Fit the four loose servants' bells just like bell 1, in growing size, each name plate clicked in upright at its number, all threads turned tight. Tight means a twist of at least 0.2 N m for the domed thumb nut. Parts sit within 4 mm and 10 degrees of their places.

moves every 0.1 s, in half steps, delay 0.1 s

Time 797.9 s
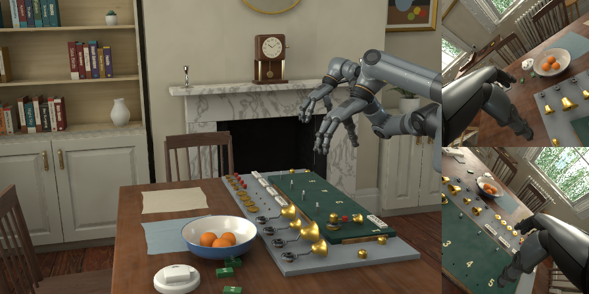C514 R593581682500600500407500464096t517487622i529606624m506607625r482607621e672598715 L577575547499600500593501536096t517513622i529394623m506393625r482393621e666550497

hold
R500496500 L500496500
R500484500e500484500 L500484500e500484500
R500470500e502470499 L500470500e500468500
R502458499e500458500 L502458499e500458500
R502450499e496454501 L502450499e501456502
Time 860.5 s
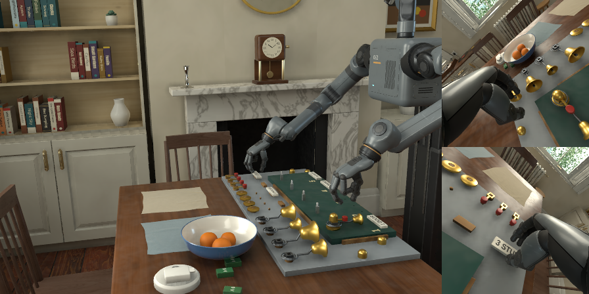C514 R535648737500600500402500480028t517525624i526569625m506569625r487540567e632572787 L591621561501600499598499519029t516476623i526430624m506430624r487460566e691528557

L491488434
L496492460
hold
hold
hold
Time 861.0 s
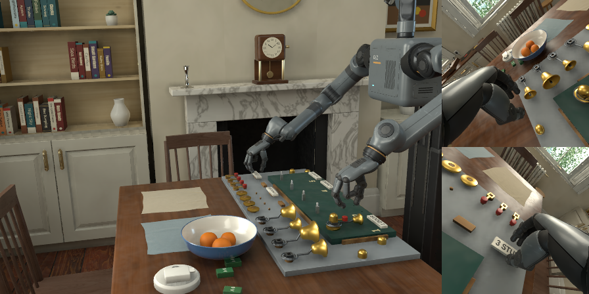C514 R535648737500600500402500480028t517525624i526569625m506569625r487540567e632572787 L589618548501600499598499519029t516476623i526430624m506430624r487460566e688521556

hold
R500512500
R500524500
R502524499
R500516500
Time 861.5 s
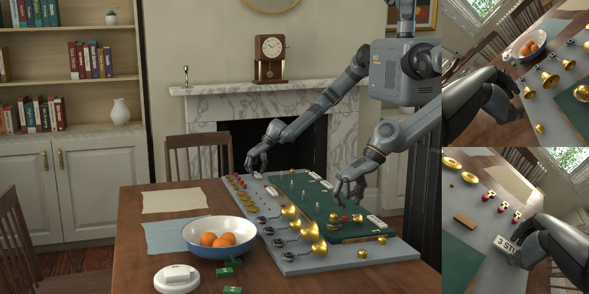C514 R535652737500600500402500480028t517525624i526569625m506569625r487540567e632573786 L589619549501600498598499520029t516476623i526430624m506430624r487460566e688521556

R500508500
hold
hold
Rt500505500i500495500m500495500
hold
Rt500505500i499495500m500495500
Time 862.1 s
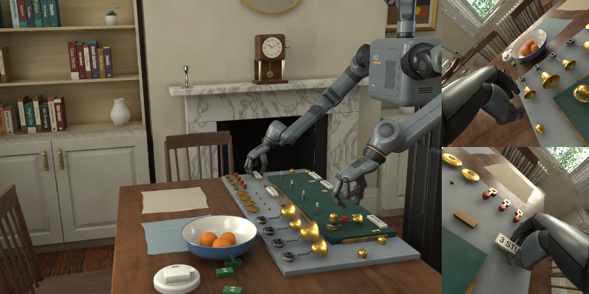C514 R535653737500600500402500480024t517527624i525567625m506567625r487540567e632574785 L589619549501600498598499520029t516476623i526430624m506430624r487460566e688521556

Rt500501500i500499500m500499500
Rt501507498i500497499m500497499r500500499
Rt501513496i500494498m500495497r500500497
Rt502516495i499492498m500493497
Rm500493497r500500497
R500494500t502515496i499491498m500492498r500500497
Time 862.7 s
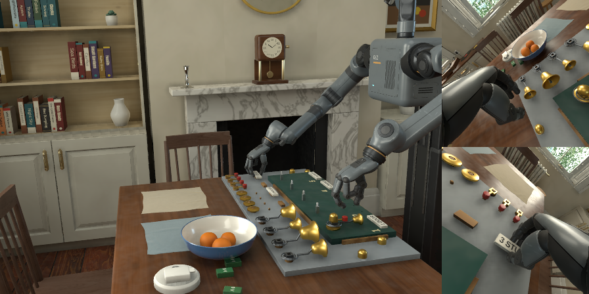C514 R535653737500600500402500480019t517529623i525565625m506565624r487540564e632574785 L589619549501600498598499520029t516476623i526430624m506430624r487460566e688521556

R500482500m500492497r500500497
R503464497r500500497
R508448492
R523442477r500501497
R546446453e513488519
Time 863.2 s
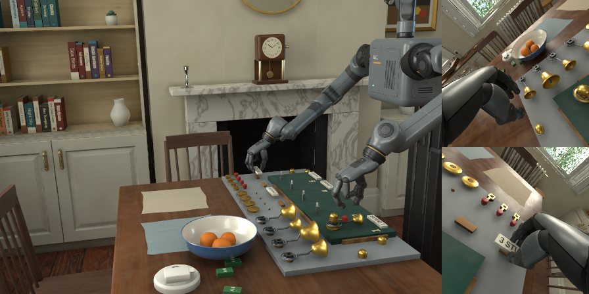C514 R536646737500600500402500480019t517529623i525565625m506564624r487540560e632571788 L589619549501600498598499520029t516476623i526430624m506430624r487460566e688521556

R561458434
R570476426r500501498
R574492421
R574502421
R574506421
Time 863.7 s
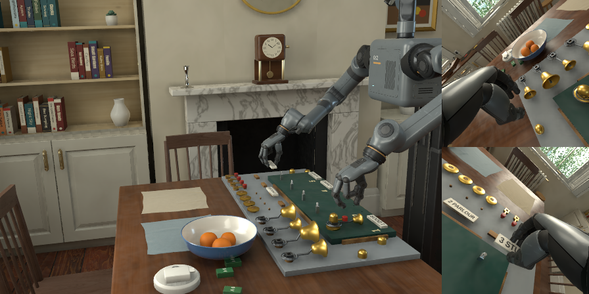C514 R553637719500600500402500480019t517529623i525565625m506564624r487542557e638574789 L589619549501600498598499520029t516476623i526430624m506430624r487460566e688521556

R574508421e517534469
R572508421
R572508421
R574508421
R574506421
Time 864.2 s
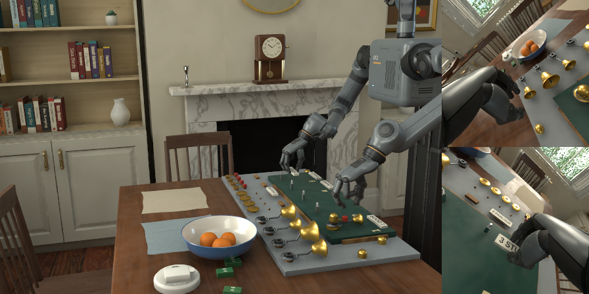C514 R573639698500600500402500480019t517529623i525565625m506564624r487542556e644584780 L589619549501600498598499520029t516476623i526430624m506430624r487460566e688521556

R574508421e514532451
R574508421e514530449
R573508423e516528444
R575510423e520526441
R573512423e519524439
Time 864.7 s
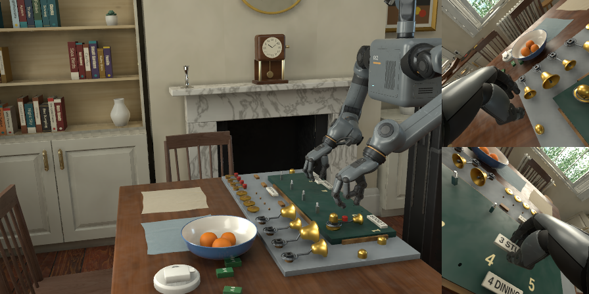C514 R594641676500600500402500480019t517529623i525565625m506564624r487542556e649593765 L589619549501600498598499520029t516476623i526430624m506430624r487460566e688521556

R571514424e519520437
R561518434e517514446
R544522453e513510462
R524518475
R510508491
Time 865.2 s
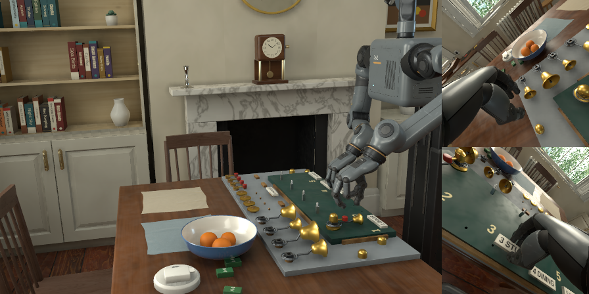C514 R611646658499600501402500480019t517529623i525565625m506564624r487542556e654598751 L589619548501600498598499520029t516476623i526430624m506430624r487460566e688521556

hold
hold
hold
R498506501
R496512501500498500500
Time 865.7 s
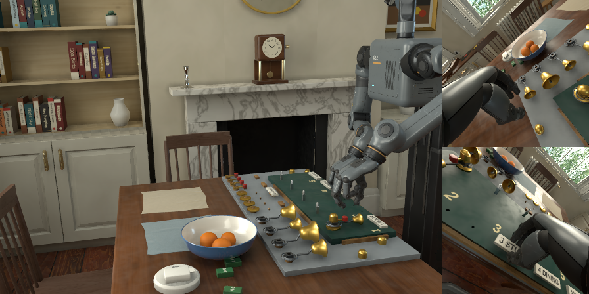C514 R612647656500600500402500480019t517529623i525565625m506564624r487542556e654598750 L589619549501600498598499520029t516476623i526430624m506430624r487460566e688521556

R498514501
R498512501t501515496i499491497m500494498r500501500
R500510500
R500510500
hold
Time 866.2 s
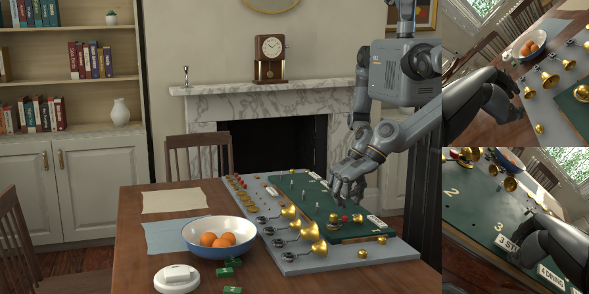C514 R612650656500600500402500479019t517529623i525564625m506565625r486543556e654598750 L589619549501600498598499520029t516476623i526430624m506430624r487460566e688521556

hold
R501502502t501512497i500494498m500495498
Rt500504499i500498499m500498499
Rt500499500i500501500m500501500
Rt500498500i500501500m500501500
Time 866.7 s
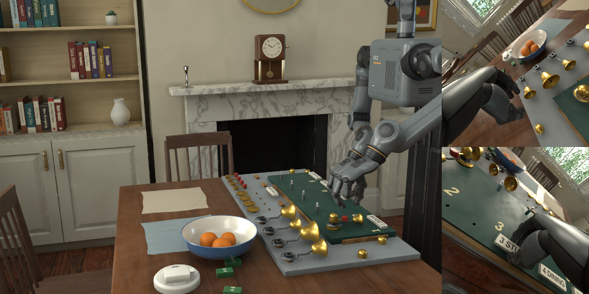C514 R612651656500600500402500479020t516529623i525565625m506565625r486543556e654598750 L589619549501600498598499520029t516476623i526430624m506430624r487460566e688521556

Rt500498500i500502500m500502500
Rt500497500i500502500m500502500
Rt500496500i500504500m500504500
Rt500495500i500504500m500503500
Rt500497500i500504500
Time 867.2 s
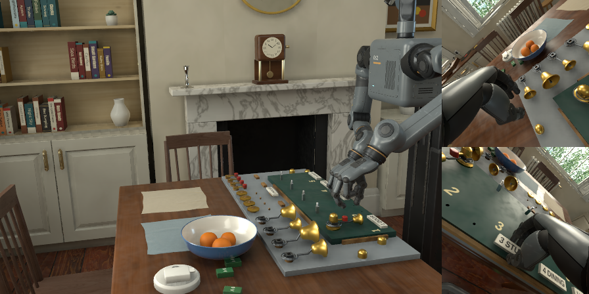C514 R612651656500600500402500479027t516525623i525568624m506569625r486543556e654598750 L589619549501600498598499520029t516476623i526430624m506430624r487460566e688521556

Rt500499500i500504500m500502500
R500500500
R500492500i500502501
R500482500
R509480502i500499500m500499500r500499504
R518484504i500498500r500497506
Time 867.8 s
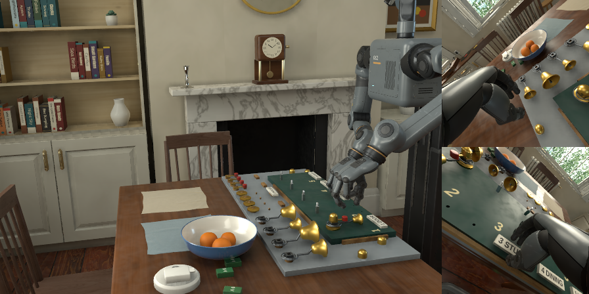C514 R612649656500600500402500479032t516523623i526572625m506571624r486543556e654598750 L589619549501600498598499520029t516476623i526430624m506430624r487460566e688521556

R524492506r500497507
R526502506500502500500t501501500i500499500r500499505
R519510503r500500504
R509516502r500500503
R502518501r500500502e494498502
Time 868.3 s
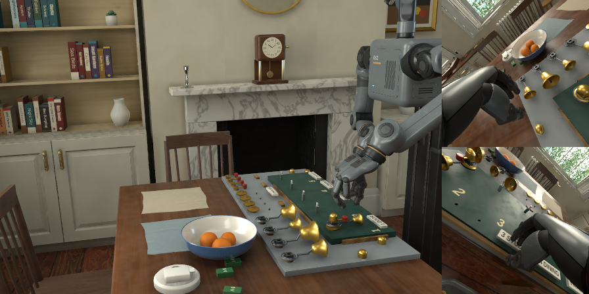C514 R617648658500600500402500480030t517523623i526570625m506570624r487540564e658598751 L589619549501600498598499520029t516476623i526430624m506430624r487460566e688521556

R502522501
R502528501
R503532503m500501501
R505532503i500503501m500502501
R505528503m500503502
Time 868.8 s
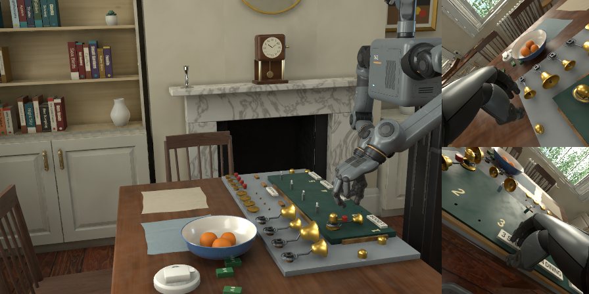C514 R617649657497600498402497481027t517524623i525568624m506568623r487540566e657598752 L590618549501600498598499519029t516476623i526430624m506430624r487460566e688521556

R505516503i500504502m500504502 L497502497
R503504503i500505502
R494496500m500504502
R481494497
R472494495m500501500
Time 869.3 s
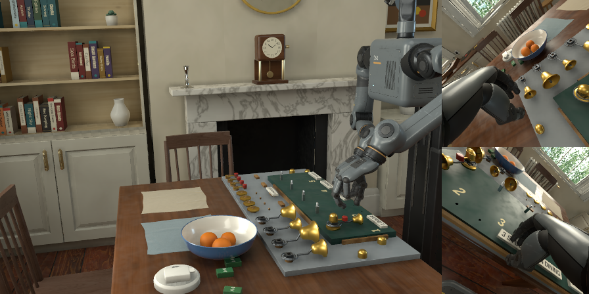C514 R617648657499600500402499480030t517524623i526570625m506571625r487540566e657598751 L589619548501600498598499520029t516476623i526430624m506430624r487460566e688521556

R472498495i500499499m500498499
R484506496i500498499
R496512499
R500514500i500499500
R501512502
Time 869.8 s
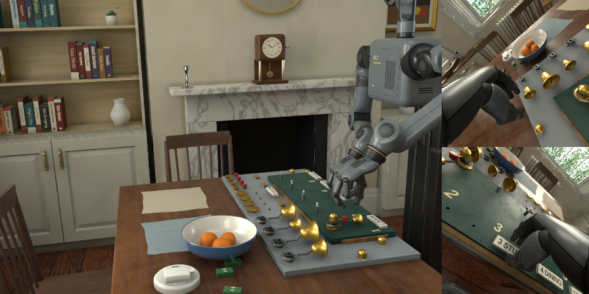C514 R612649656500600500402500480030t517524623i526571624m506570625r487540566e655598749 L589619548501600498598499520029t516476623i526430624m506430624r487460566e688521556

R501508502
hold
hold
Rt500502500i500498500m500497500
Rt500504500i500495500m500495500
Rm500495500
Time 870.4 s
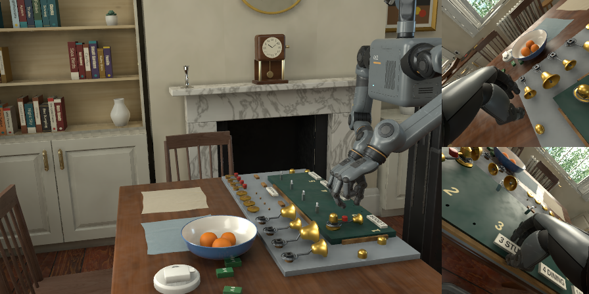C514 R612651656500600500402500480028t517525623i526570625m506569625r487540566e655598749 L589619548501600498598499520029t516476623i526430624m506430624r487460566e688521556

Rt500504500i500495500m500495500
Rt500503500i500495500m500500499
Rt500503500i500499500m500501500
Rt500502499i500498499m500497499
R500502500t500506499i500496499m500495499r500500498
Rt501509497i500494498m500493498r500500497
Rt501509498
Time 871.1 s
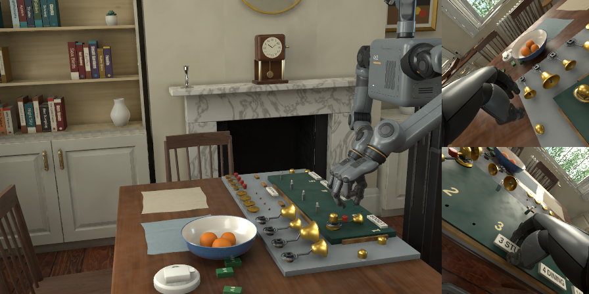C514 R612651656500600500402500480021t517528623i525566625m506566625r487540566e655598749 L589619548501600498598499520029t516476623i526430624m506430624r487460566e688521556

Rt501510498i500494499r500500497
Rr500500497
R500498500
Rr500500497
R500496500
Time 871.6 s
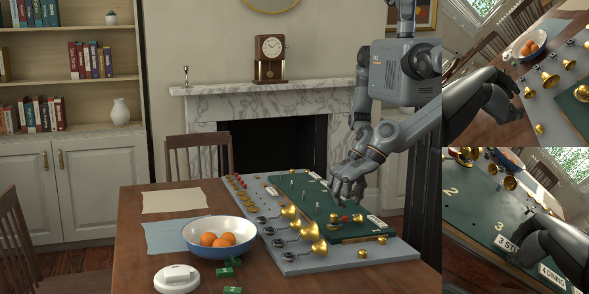C514 R612651656500600500402500480019t517529623i525565625m506565625r487540561e655598749 L589619548501600498598499520029t516476623i526430624m506430624r487460566e688521556

hold
Rr500501498
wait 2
Rt500505499i500497499m500497499
Rt500499500i500499500m500499500r500499501
Ri500501500m500501500
Rt500499500i500502500m500502500
Rt500498500i500503500m500503500
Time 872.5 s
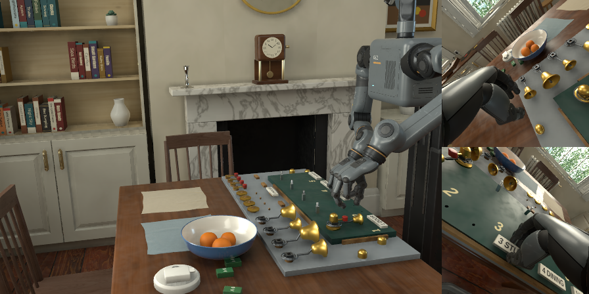C514 R612650656500600500402500480022t517527624i525565625m506566625r487540558e655598749 L589619548501600498598499520029t516476623i526430624m506430624r487460566e688521556

Rt500497500i500503500m500503500
Rt500497500i500504500m500503500r500500501
Rr500500504
Rr500500505
Rr500500506
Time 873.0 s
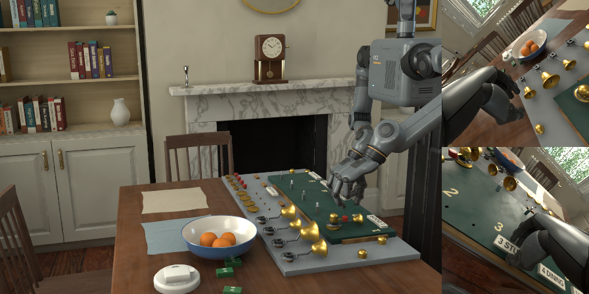C514 R612650656500600500402500480029t517524624i526570625m506570625r487540561e655598749 L589619548501600498598499520029t516476623i526430624m506430624r487460566e688521556

R501494502e492500502
R501482502i500499500
R489474505r500500501
R468472511r500500501
R440476522
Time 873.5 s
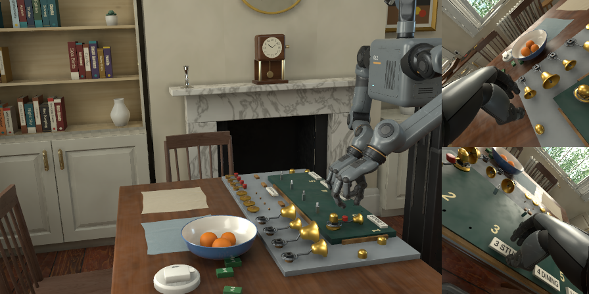C514 R610646657500600500402500480029t517524624i526570625m506570625r487540566e654598750 L589619548501600498598499520029t516476623i526430624m506430624r487460566e688521556

R415482531
R400490536e454488520
R396494538
R397496539
R400498538500500500500
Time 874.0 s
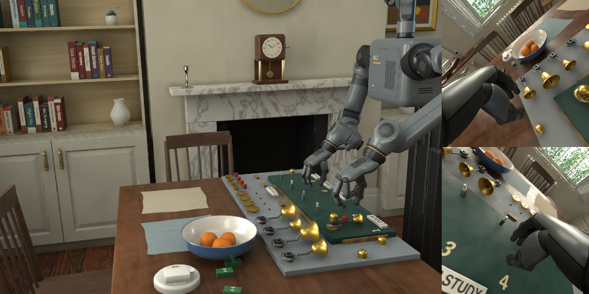C514 R585642666500600500402500480029t517524624i526570625m506570625r487540567e644595754 L589619548501600498598499520029t516476623i526430624m506430624r487460566e688521556

R398500537
R398502537e449480509
R398508537
R402514536
R419522531
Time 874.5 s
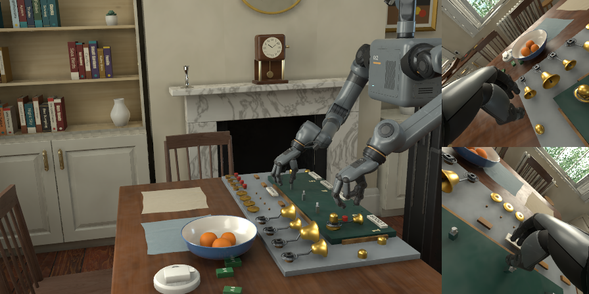C514 R557644676500600500402501480029t517524624i526570625m506570625r487540567e631591757 L589619548501600498598499520029t516476623i526430624m506430624r487460566e688521556

R447530520
R473526509
R491512504
hold
hold
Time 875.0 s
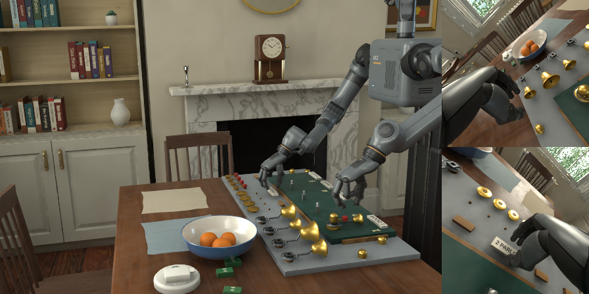C514 R546649680500600500402500480029t517524624i526570625m506570625r487540567e626589755 L589619548501600498598499520029t516476623i526430624m506430624r487460566e688521556

hold
R502512499m500499500
R504524499
R504522499
R502516499
hold
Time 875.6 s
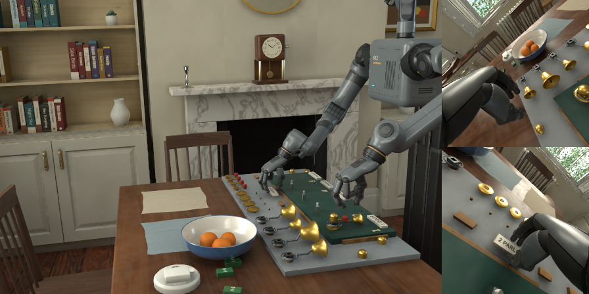C514 R547652680500600500402500480029t517524624i526570625m506569625r487540567e627589754 L589619548501600498598499520029t516476623i526430624m506430624r487460566e688521556

hold
hold
Rt500505500i499493500m500494500
hold
Ri499493500m500494500
Rt500501499i500497499m500499499
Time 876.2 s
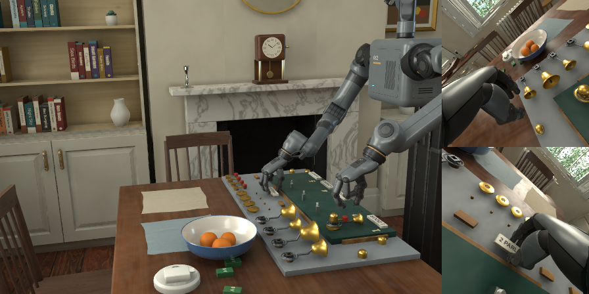C514 R547653680500600500402500480021t517527624i525565625m506565625r487540567e627590754 L589619548501600498598499520029t516476623i526430624m506430624r487460566e688521556

Rt501507498i500496498m500497498r500500499
Rt502514496i500494497m500495497r500500497
Rt502517495i499492497m500493497
Ri499492498r500500497
R499500498t501515496r500500497e482488509
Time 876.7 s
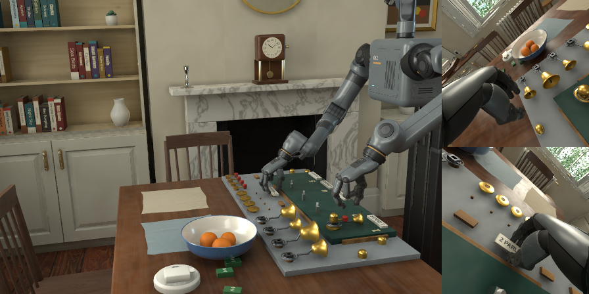C514 R547654680500600500402500480019t517528623i525564624m506564624r487540564e627590754 L589619548501600498598499520029t516476623i526430624m506430624r487460566e688521556

Rr500500497e460472523
Rr500500497e449460528
Re446454524
Rt502515496r500501497e445452520
Re446452514
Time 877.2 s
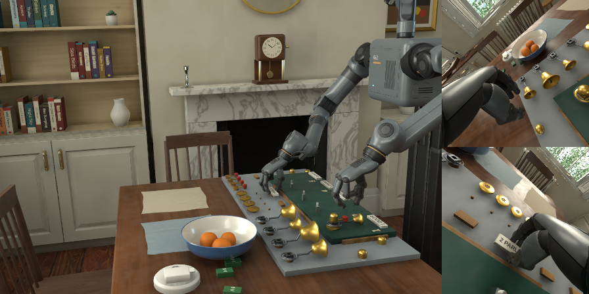C514 R547654680500600500402500480019t516528623i525564625m506564624r487540560e617582759 L589619549501600498598499520029t516476623i526430624m506430624r487460566e688521556

Re449450509
Rr500501498e451448502
R500492500e463456501
R500480500
R502466499
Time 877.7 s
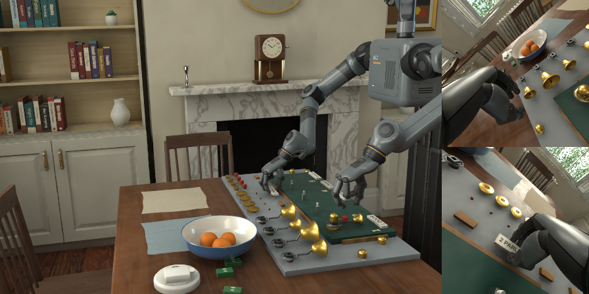C514 R547653680500600500402500480019t516528623i525564625m506564624r487542557e604569761 L589619548501600498598499520029t516476623i526430624m506430624r487460566e688521556

R507454496
R522446482
R545446466
R563456450e492500486
R576474441e495510472
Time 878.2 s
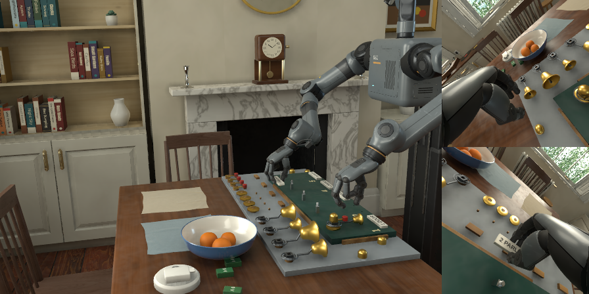C514 R554640675500600500402500480019t516528623i525564625m506564624r487542556e603566763 L589619549501600498598499520029t516476623i526430624m506430624r487460566e688521556

R579490438
R581500438
R579506438
R579508438e509530446
R581508439e511526441
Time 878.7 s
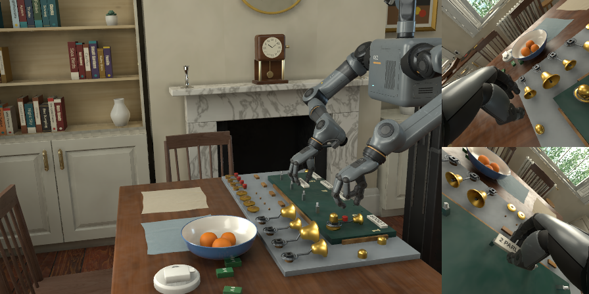C514 R576638658500600500402500480019t516528623i525564625m506564624r487542556e604572753 L589619548501600498598499520029t516476623i526430624m506430624r487460566e688521556

R579508438e517528440
R579508438e521528437
R581508439
R581508439
R579512440
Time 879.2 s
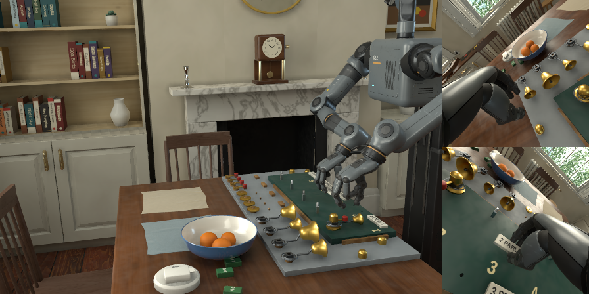C514 R598641641500600500402500480019t516528623i525564625m506564624r487542556e609580736 L589619548501600498598499520029t516476623i526430624m506430624r487460566e688521556

R577514440e534516431
R574516441
R560520453
R542524470
R521516484
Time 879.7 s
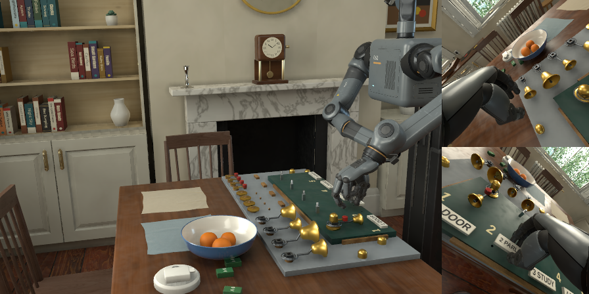C514 R617646626500600500402500480019t516528623i525564625m506564624r487542556e619584719 L589619548501600498598499520029t516476623i526430624m506430624r487460566e688521556

R507506496
hold
hold
R498502501
R496508499
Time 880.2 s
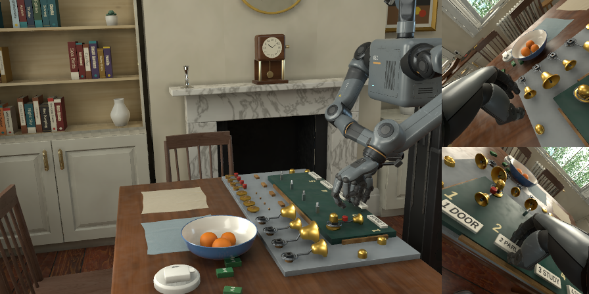C514 R618648625500600500402500480019t516528623i525564625m506564624r487542556e622585717 L589619548501600498598499520029t516476623i526430624m506430624r487460566e688521556

R496514499
R496516501
R498512501
R500506500
R500502500
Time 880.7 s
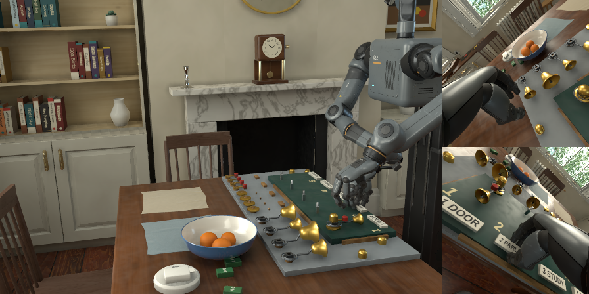C514 R618651625500600500402500480019t517528623i525564625m506564624r487542556e622585716 L589619548501600498598499520029t516476623i526430624m506430624r487460566e688521556

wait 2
Rt501508498i500496499m500497499
Rt500501500i500499500m500499500
Rt500499500i500501500m500501500
Rt500499500i500502500m500502500
Rt500498500i500503500m500503500
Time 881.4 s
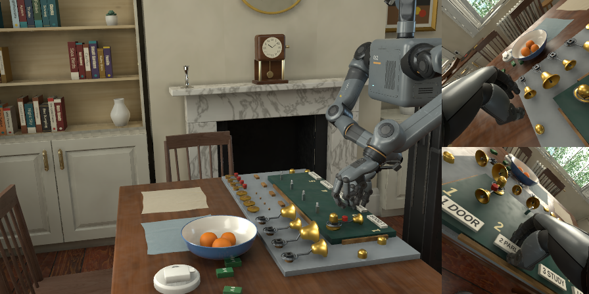C514 R618651625500600500402500480021t516527623i525564625m506565625r487542556e622585716 L589619548501600498598499520029t516476623i526430624m506430624r487460566e688521556

Rt500498500i500504500m500503500
Rt500497500i500505500
Rt500499500
Ri500504501
hold
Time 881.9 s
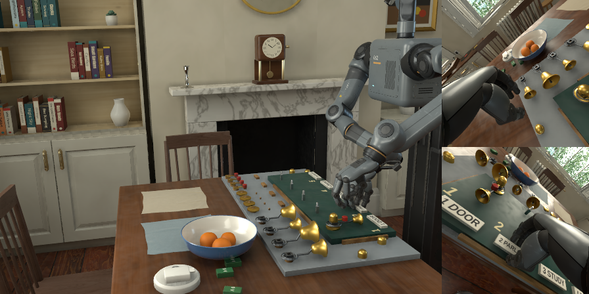C514 R618651625500600500402500480028t516524623i525568624m506568624r487542556e622585716 L589619548501600498598499520029t516476623i526430624m506430624r487460566e688521556

R500496500
R500488500
R504482501i500502500m500501500r500499502
R513480503i500500499r500499505
R522486507m500501500r500499505e498498501
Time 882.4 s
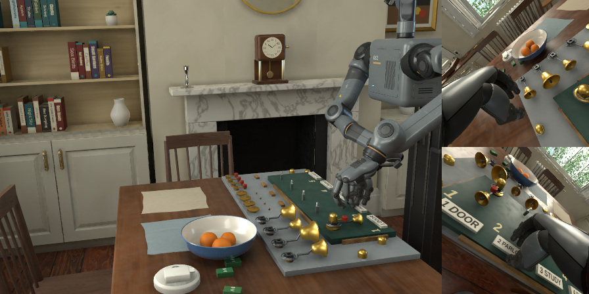C514 R618648625500600500402500480029t516524623i526571625m506569624r487541557e622585717 L589619548501600498598499520029t516476623i526430624m506430624r487460566e688521556

R529496507m500501500r500499506
R524506506r500499506
R515516502
R506518500
R502518501
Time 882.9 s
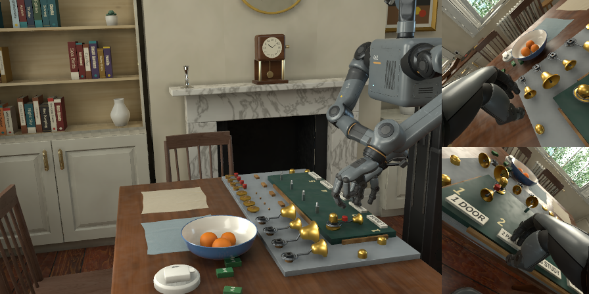C514 R624648626500600500402500480029t516524623i526570624m506569624r487540566e623586717 L589618548501600498598499520029t516476623i526430624m506430624r487460566e688521556

R502524501i500500501
R502530501m500501501
R502530501
R504530501505498495500
R504522501i500502502m500503502
